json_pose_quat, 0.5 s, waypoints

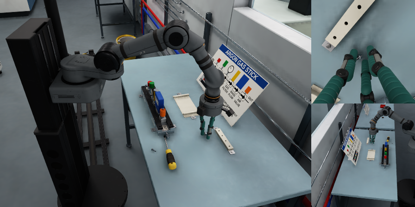R 636 -96 19, 1 -1 -100, 18 -98 1, 24. Base. Camera 406 -991 846, -1 81 -59, 100 1 0
{"arm": {"position": [0.636, -0.096, 0.019], "rotation": [0.004, 0.996, 0.091, 0.004], "gripper": 0.024}, "base": [0.000, 0.000, 0.000]}

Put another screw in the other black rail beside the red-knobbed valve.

{"arm": {"position": [0.636, -0.096, 0.011]}}
